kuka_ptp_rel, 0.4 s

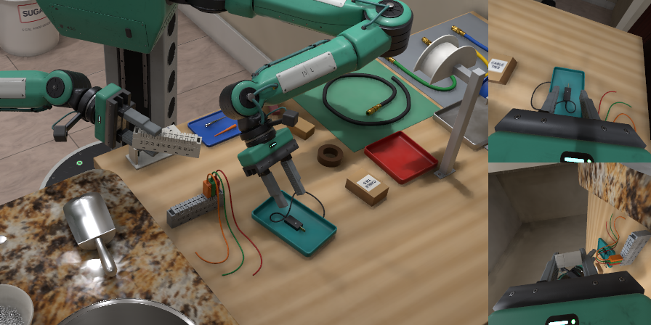R joints 68 6 -73 99 -150 27 -55, 552 280 1047, 33 94 -8, 1 -9 -100, 39. L joints 106 84 -112 127 44 -95 -76, 491 539 926, 35 61 -71, 87 -50 0, 41. Torso joints 549. Camera 1530 644 1973, -72 -14 -68, -25 97 7

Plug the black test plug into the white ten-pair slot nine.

R: GRIP(29.4)
L: PTP_REL {A1 -0.56, A2 -0.28, A3 -0.30, A4 -0.14, A5 -0.63, A6 0.16, A7 0.63}
